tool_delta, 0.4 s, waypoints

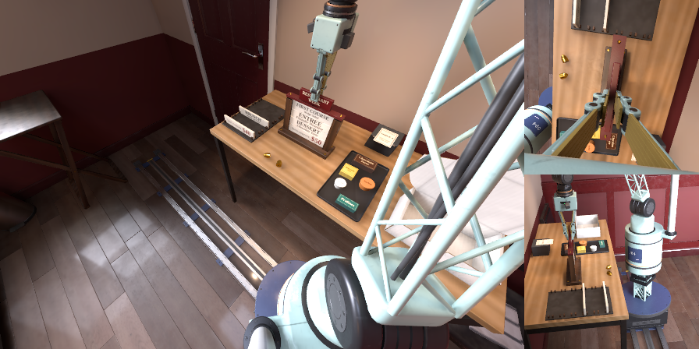R 220 373 671, 0 100 0, 67 0 75, 13. Base. Camera 1475, 0 81 59, 100 0 0

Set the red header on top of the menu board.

R500500506500500500488 B500500500
